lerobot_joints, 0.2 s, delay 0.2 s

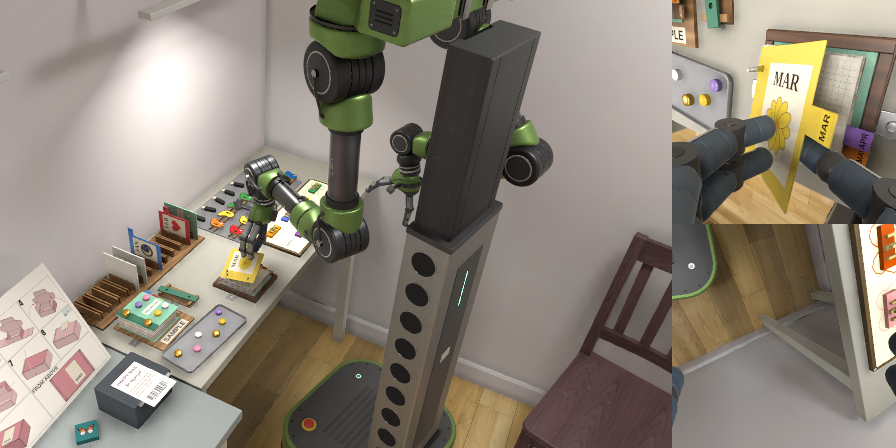R joints 0 -48 132 0 -100 0, 189 -221 129, 41 0 -91, 91 0 41, 126, tips 0 -75 146, 12 74 147, -12 74 147. L joints -16 -12 105 7 -89 120, 354 194 92, -13 52 -85, 20 -82 -53, 12, tips 0 15 145, 12 -14 147, -12 -14 146. Torso joints 773. Base. Camera -586 1140 1179, 47 -66 -59, -78 -62 8
{"right_j1.pos": 0.0, "right_j2.pos": -48.0, "right_j3.pos": 131.8, "right_j4.pos": -0.1, "right_j5.pos": -99.8, "right_j6.pos": 0.0, "right_grip.pos": 100, "right_thumb_x.pos": 0.0, "right_thumb_y.pos": -74.9, "right_thumb_z.pos": 145.6, "right_index_x.pos": 11.5, "right_index_y.pos": 73.7, "right_index_z.pos": 146.7, "right_middle_x.pos": -11.5, "right_middle_y.pos": 73.7, "right_middle_z.pos": 146.7, "left_j1.pos": -16.3, "left_j2.pos": -12.1, "left_j3.pos": 104.6, "left_j4.pos": 6.8, "left_j5.pos": -89.0, "left_j6.pos": 120.0, "left_grip.pos": 10, "left_thumb_x.pos": 0.0, "left_thumb_y.pos": 15.2, "left_thumb_z.pos": 145.3, "left_index_x.pos": 11.5, "left_index_y.pos": -13.9, "left_index_z.pos": 146.7, "left_middle_x.pos": -11.5, "left_middle_y.pos": -14.1, "left_middle_z.pos": 146.4, "t1.pos": 773.4, "forward.pos": 0.0, "left.pos": 0.0, "turn_left.pos": 0.0}

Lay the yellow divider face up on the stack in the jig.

{"right_j1.pos": -0.2, "right_j2.pos": -48.0, "right_j3.pos": 131.8, "right_j4.pos": -0.1, "right_j5.pos": -99.9, "right_j6.pos": 0.2, "right_grip.pos": 100, "right_thumb_x.pos": 0.0, "right_thumb_y.pos": -74.8, "right_thumb_z.pos": 145.6, "right_index_x.pos": 11.5, "right_index_y.pos": 73.6, "right_index_z.pos": 146.8, "right_middle_x.pos": -11.5, "right_middle_y.pos": 73.6, "right_middle_z.pos": 146.8, "left_j1.pos": 9.1, "left_j2.pos": -4.9, "left_j3.pos": 101.4, "left_j4.pos": 19.2, "left_j5.pos": -94.7, "left_j6.pos": 96.1, "left_grip.pos": 9, "left_thumb_x.pos": 0.0, "left_thumb_y.pos": 14.7, "left_thumb_z.pos": 145.3, "left_index_x.pos": 11.5, "left_index_y.pos": -13.8, "left_index_z.pos": 146.8, "left_middle_x.pos": -11.5, "left_middle_y.pos": -14.2, "left_middle_z.pos": 146.3, "t1.pos": 773.4, "forward.pos": 0.0, "left.pos": 0.0, "turn_left.pos": 0.0}
